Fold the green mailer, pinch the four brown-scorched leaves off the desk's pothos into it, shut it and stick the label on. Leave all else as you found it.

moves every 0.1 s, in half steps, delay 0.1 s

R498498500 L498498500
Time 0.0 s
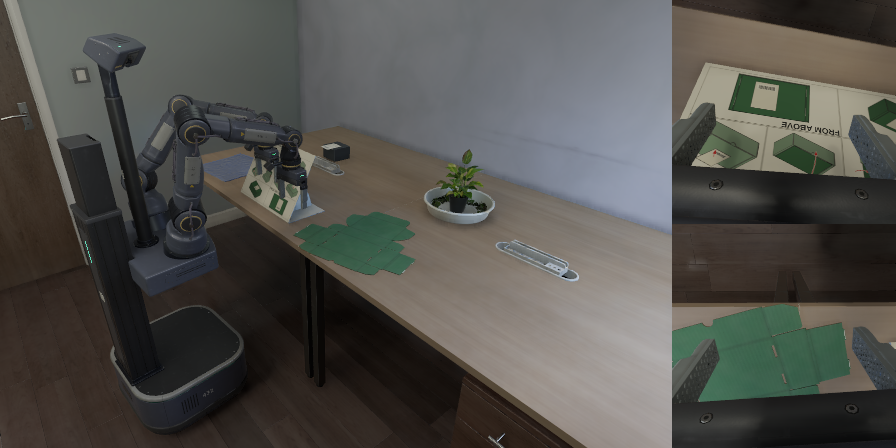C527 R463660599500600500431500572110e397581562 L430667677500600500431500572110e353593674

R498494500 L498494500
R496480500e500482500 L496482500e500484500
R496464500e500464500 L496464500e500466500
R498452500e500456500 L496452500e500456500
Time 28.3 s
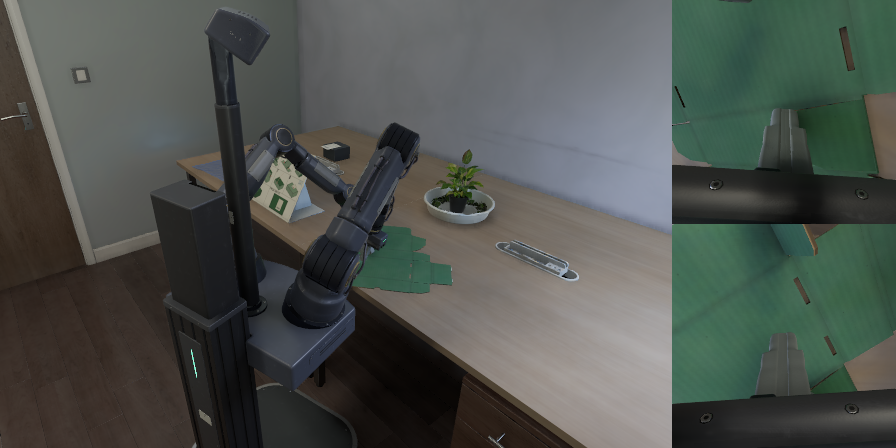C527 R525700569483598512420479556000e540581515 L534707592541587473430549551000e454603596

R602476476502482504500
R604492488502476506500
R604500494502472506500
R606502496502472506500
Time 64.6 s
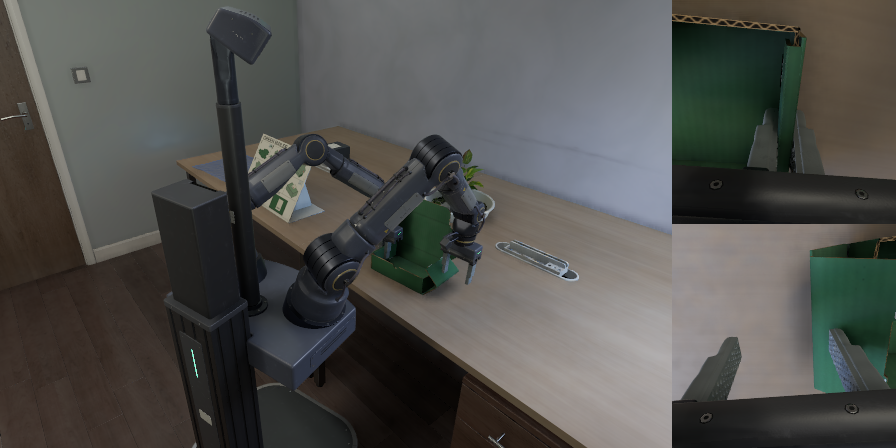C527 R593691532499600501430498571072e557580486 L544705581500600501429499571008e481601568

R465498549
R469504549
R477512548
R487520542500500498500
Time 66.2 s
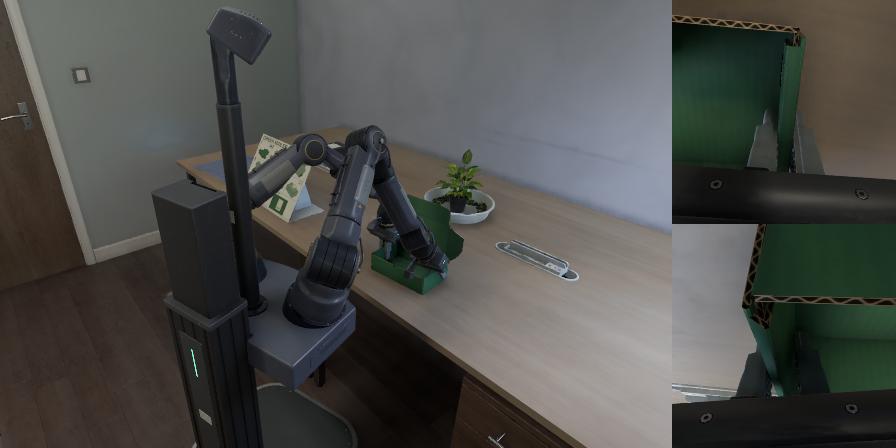C527 R587703549551578536430514570017e519589535 L545705581500600500430500572008e481601568

R500516500502500494500
R498526500
R498536500 L496510500500496500540
R498546498 L498504500500496500540
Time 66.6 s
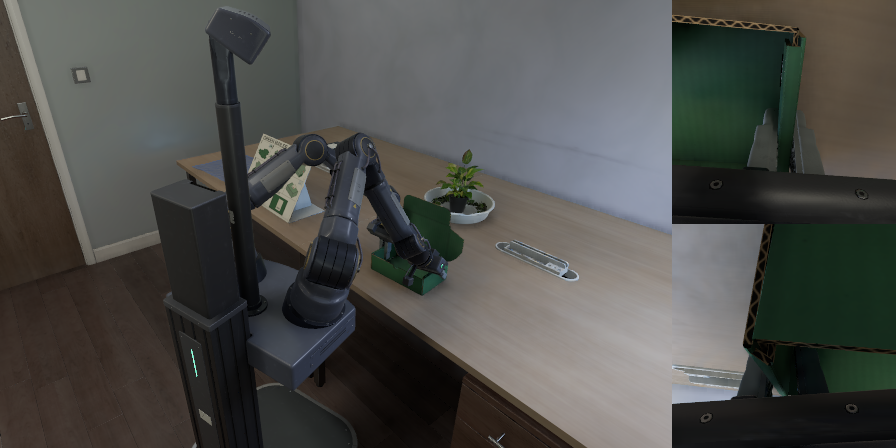C527 R588703549557572540430516570016e515595540 L545705581500600500431500572008e481602568

R498548498496500502496 L498500500500496500540
R498544498494500502509 L500498500500498500540
L500498500500498500536
hold
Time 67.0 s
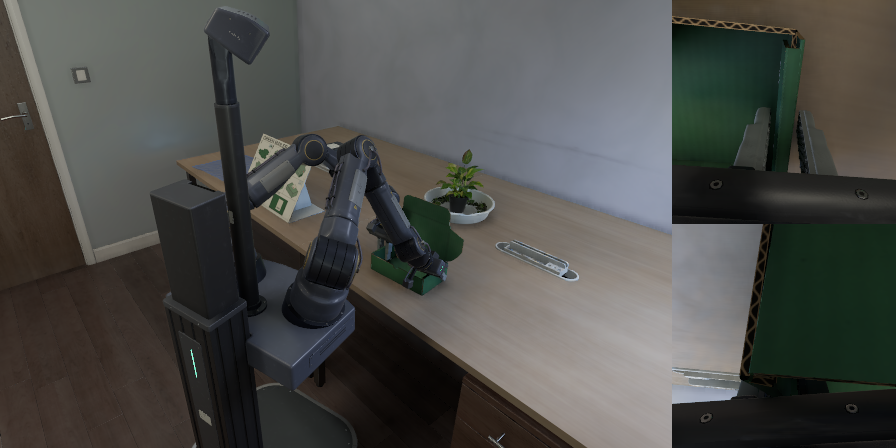C527 R588705549556572541430515570015e516597541 L544705581500600500430500571028e481602568

hold
hold
hold
R500532500
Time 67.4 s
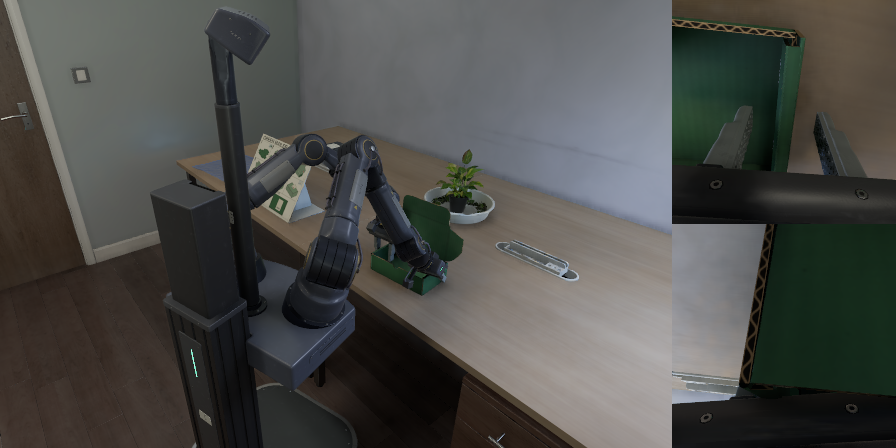C527 R588706549555574539430516569017e517597541 L544705581500600500429500571050e481601568

L502500500
hold
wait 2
R500510502508502502519 L500456500
R498494504514502508500 L500412500500500500540
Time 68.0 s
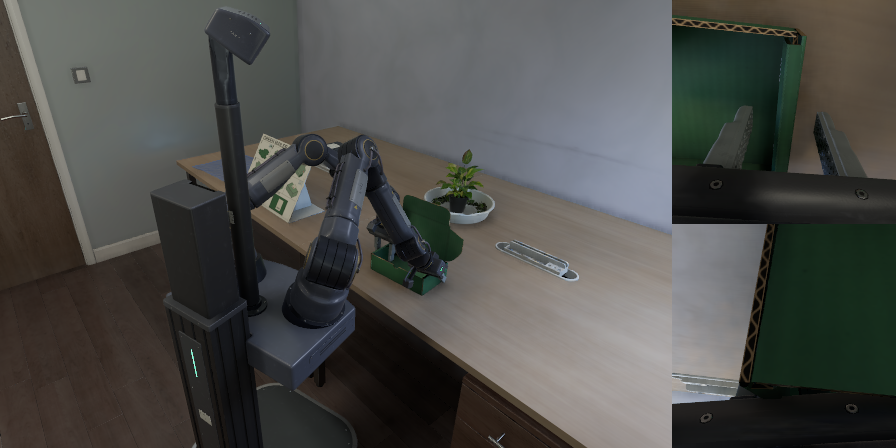C527 R588706549555574538430516569017e517596541 L544705581500600500429500571050e481602568

R500490502 L494392496500500500540
R498488498506500500527 L484396496500500500540
R488470492498500508500 L472400497500500500540
R478448484492502516500e511416426 L464404497500500502540
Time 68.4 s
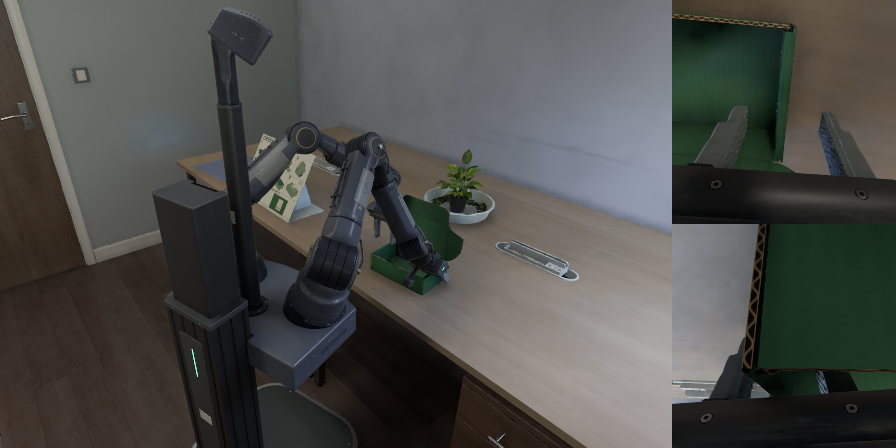C527 R587705549551575542429509570049e521592537 L543685581501600500429500571066e474590566

R474436478490502520500e516404396 L462420497500500502530
R476438476488502522500e539408365 L462434497
R478442474488500522540 L464442497500500500500
R487444472490500518540 L470448497
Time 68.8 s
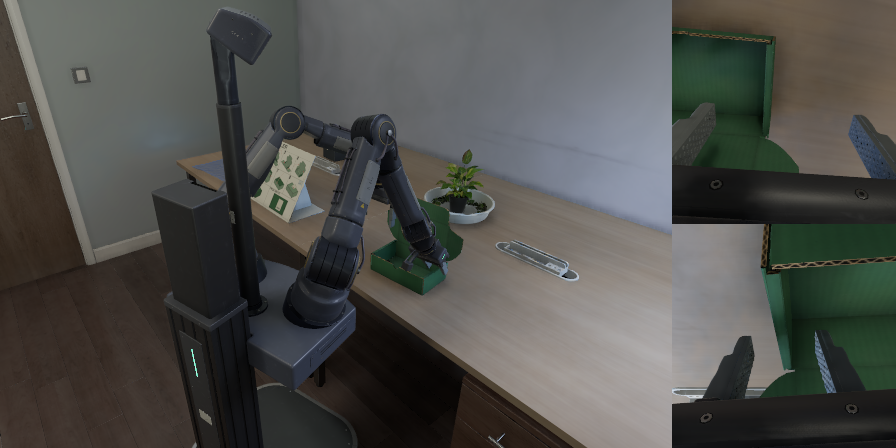C527 R582693545540584536429504571050e526573514 L536666580500600500429500571110e464579565

R497446470490502514536 L474456498
R499448470490502512500e532490385 L476460498
R495452470490500512500e503490424 L476460498
R493444456488500516500e491488426 L480470500
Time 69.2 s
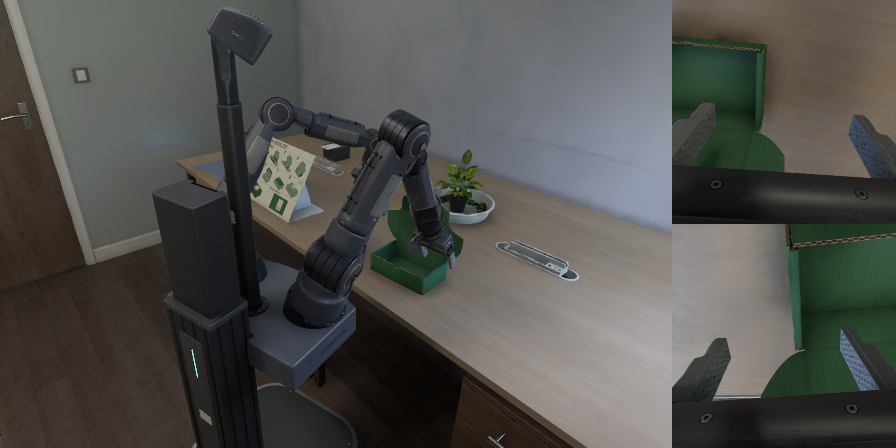C527 R581682539532590529430501571091e538565481 L531657580500600500429500571110e457573563

R501424430482500522500e477486420 L490486500
R504412414478500524500
R504408412478498526500
R504410412478500524500
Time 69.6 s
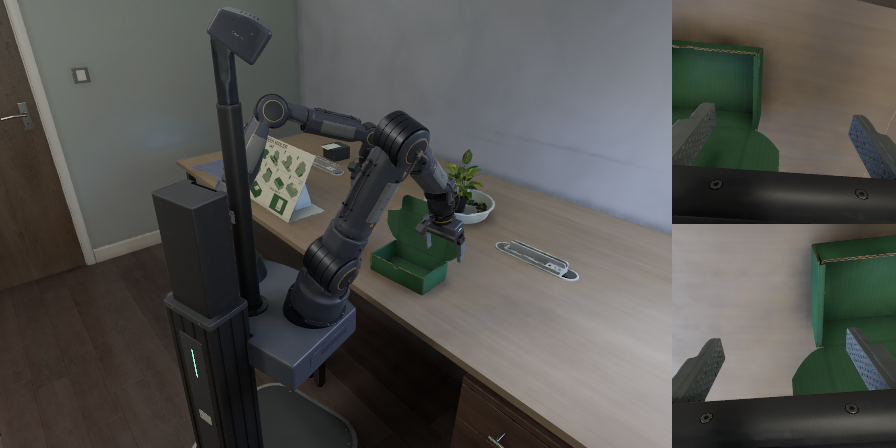C527 R581668527519596518430500571100e533562465 L528652580500600500429500571110e454572563

R506412412476500524500
R505432432482500518500
R501468468
R500494492496502502500
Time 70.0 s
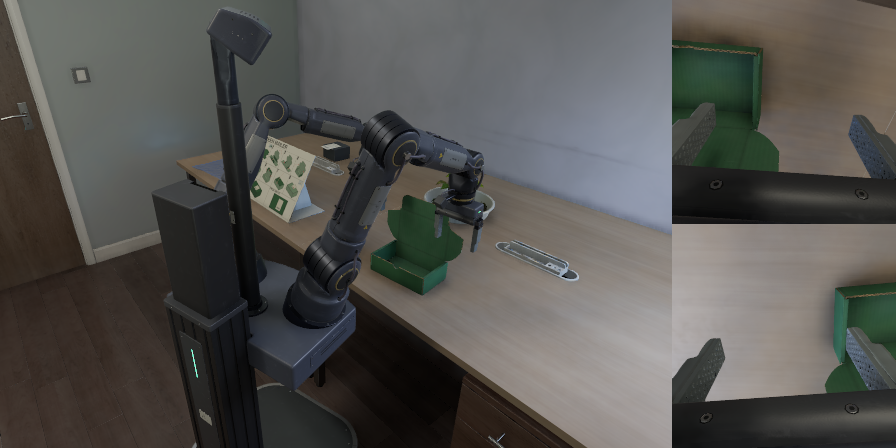C527 R583648507501600502429499571100e527561458 L528652580500600500429500571110e454572563

hold
hold
hold
hold
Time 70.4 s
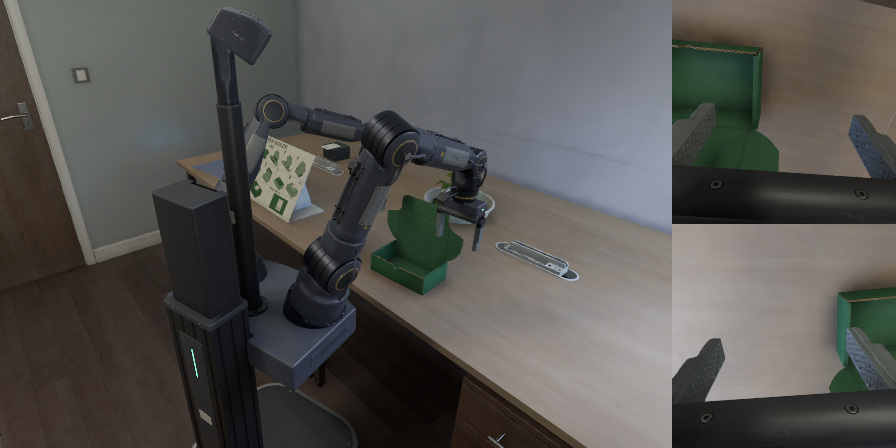C527 R583647507500600500430500571100e527561458 L528652580500600500429500571110e454572563

L494498500
hold
hold
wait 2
B500501496
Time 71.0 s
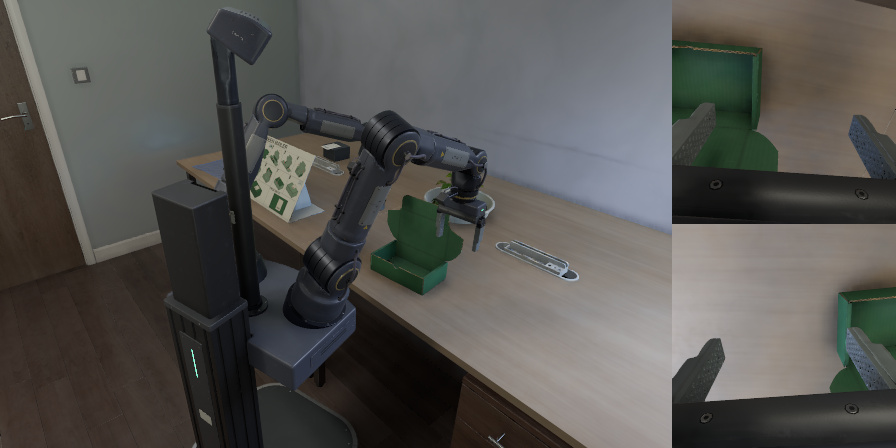C527 R583647507500600500430500571100e527561458 L527652580500600500429500571110e454571563

B500502490
B500503483
B499504476
B499506470
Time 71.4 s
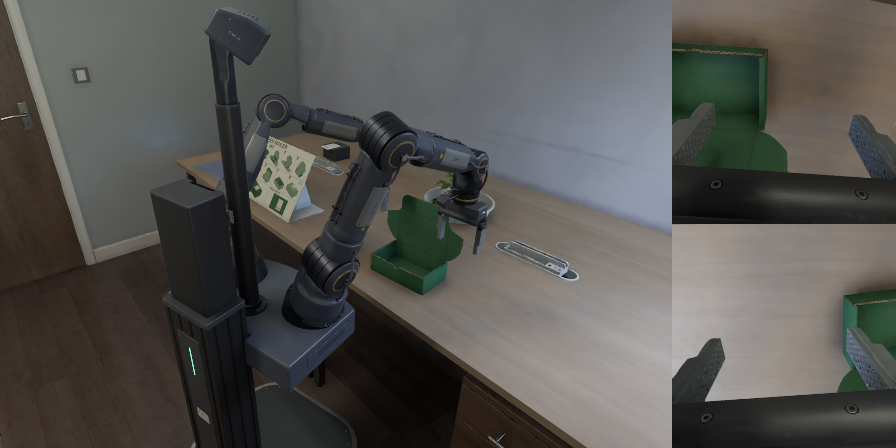C527 R583647502500600500432500574100e526561457 L530652577500600500432500573110e455571563

B499507464
R496498500 B499508458
B499509452
B500510446
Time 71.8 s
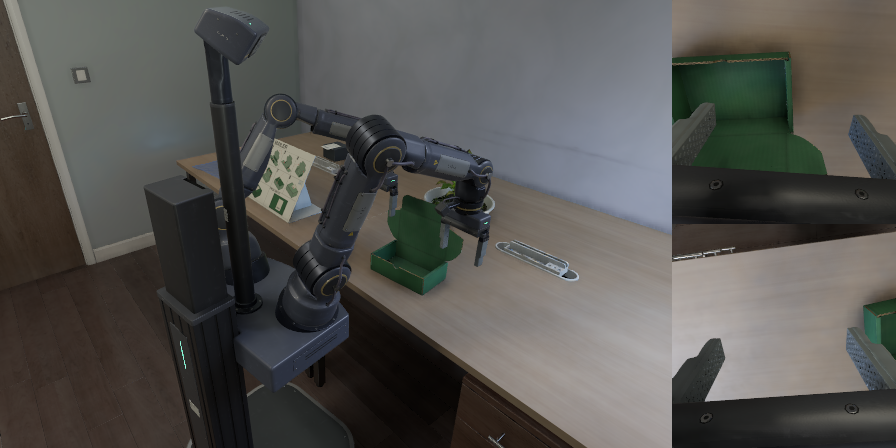C527 R581647488500600500442500581100e519561450 L537652569500600500441500581110e461571563

B500512441
B499513435
B499513433
B499513427
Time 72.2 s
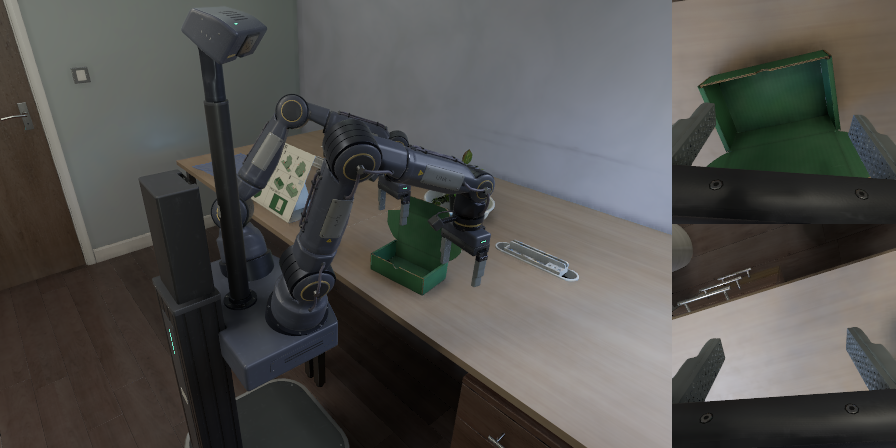C527 R574647466500600500458500591100e508561441 L546652554500600500457500590110e470571563

B499514426
L498500500 B499515421
B499515421
B499516418
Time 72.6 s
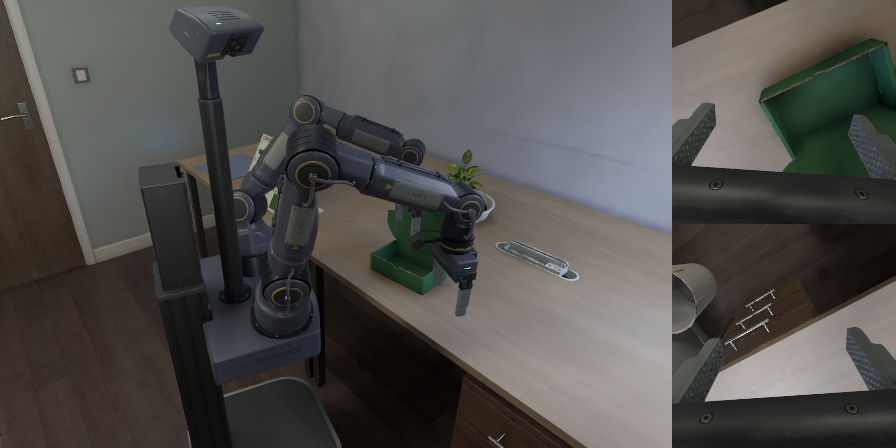C527 R561647442500600500479500598100e490561432 L554652533500600500479500598110e482572559

B499516416
B499516417
B499516417
B499516416
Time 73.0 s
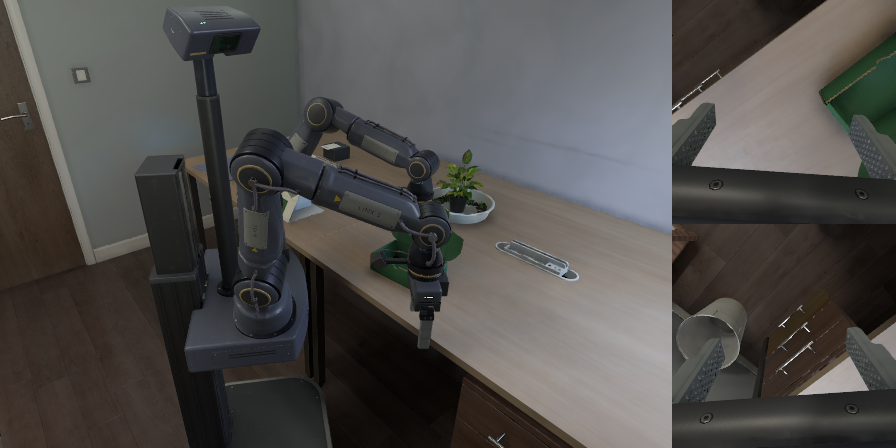C527 R540647419500600500505500600100e469561427 L556652509500600500504500600110e493572553

B499516418
B499515419
B500515421
B500515422
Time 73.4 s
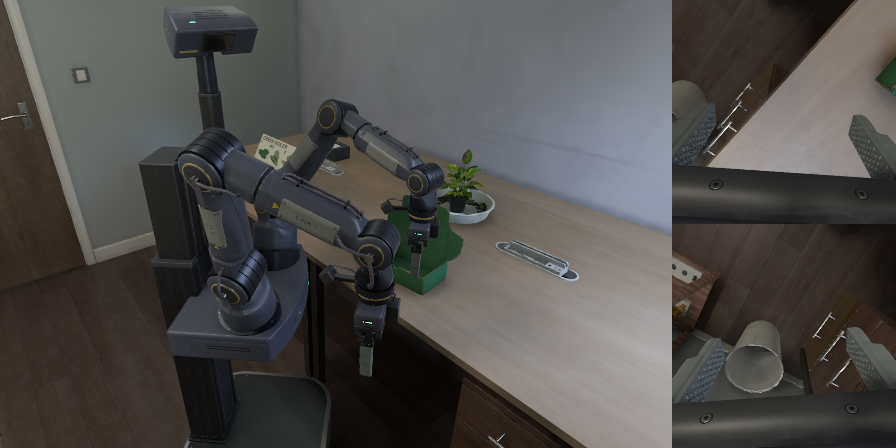C527 R514647402500600500530500596100e448561428 L553652486500600500529500596110e502572544

B499514427
B499513431
B499513433
B499512439
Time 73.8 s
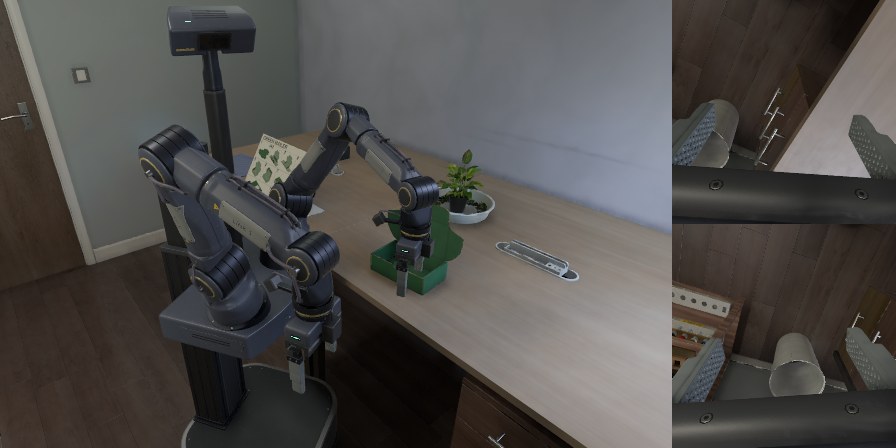C527 R489647393500600500550500587100e430561433 L545652466500600500550500587110e509572534

B499511442
B499509449
B499509454
B499508461
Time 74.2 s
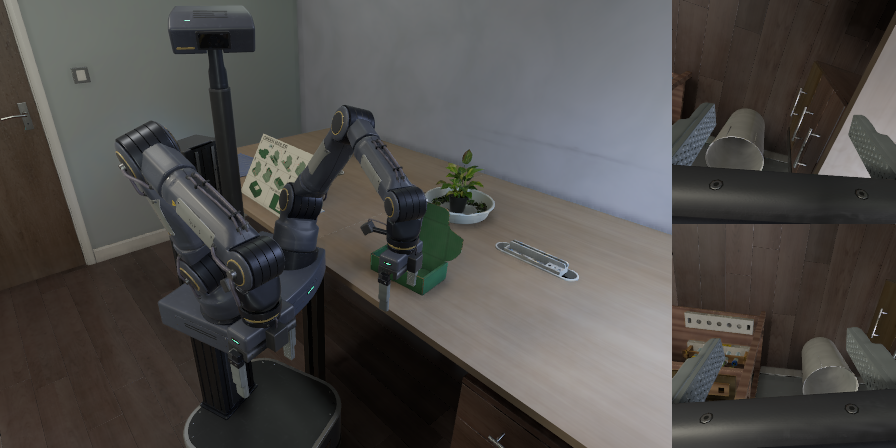C527 R469647390500600500564500577100e416561440 L536652453500600500563500577110e512572525

B500507465
B500505472
B500504479
B499503485
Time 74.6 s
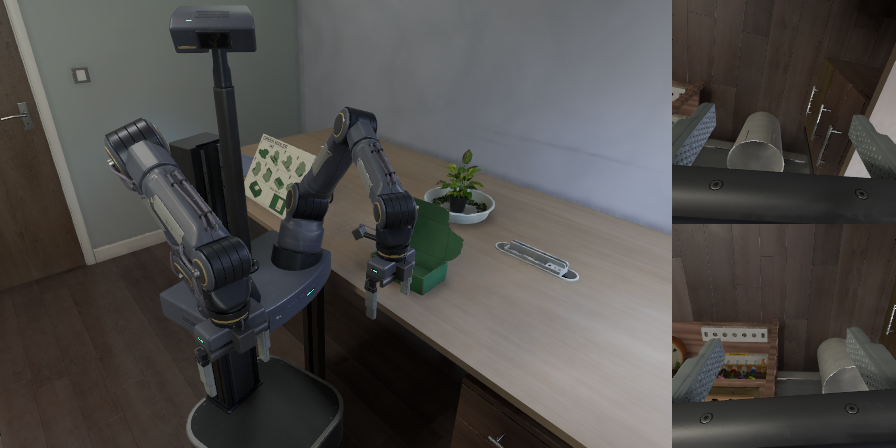C527 R457647390500600500571500570100e409561446 L530652446500600500571500571110e513572520

B500501493
hold
hold
hold
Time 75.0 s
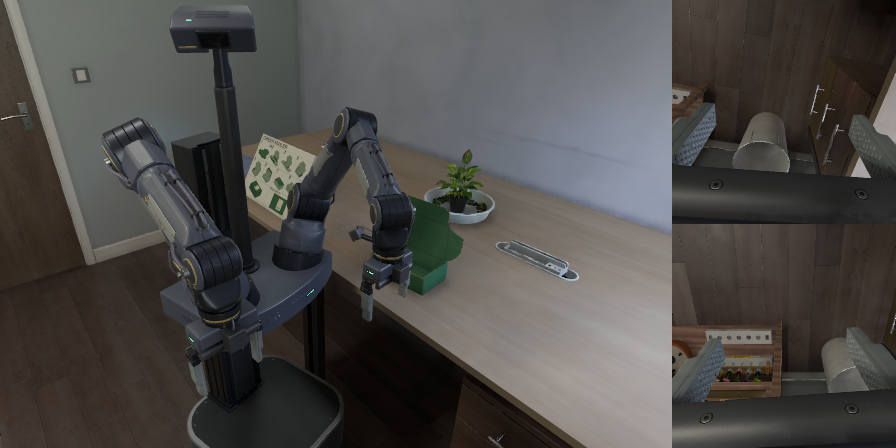C527 R454647390500600500572500569100e407561447 L529652445500600500572500569110e513571518

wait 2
L502500502
L506500504498498502500
L512500506496496504500
L520500508492494504500
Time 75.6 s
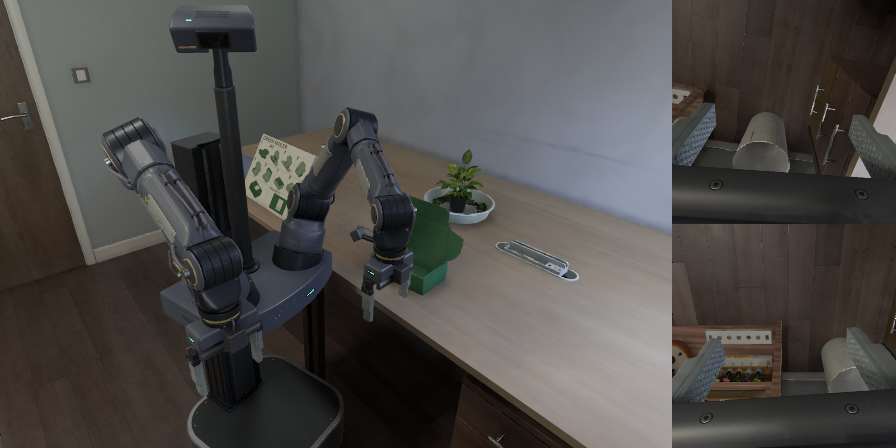C527 R455647390500600500572500569100e407561447 L529652445499600500572501570110e514572519

L526504508490494504500
L534504511488492506500
L540502513486488508500e531504529
L548502517484486508500e535504535
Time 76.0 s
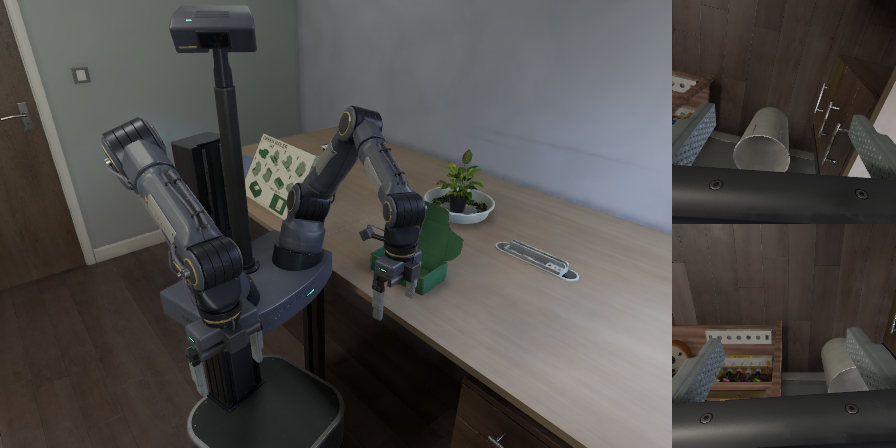C527 R455647390500600500572500569100e407561447 L535653446496600493568508573110e517571522

L554502521482484508500e533502539
L560500523480482508500e531500545
L565502529478480506500e531502551
L573500533476476504500e529502557
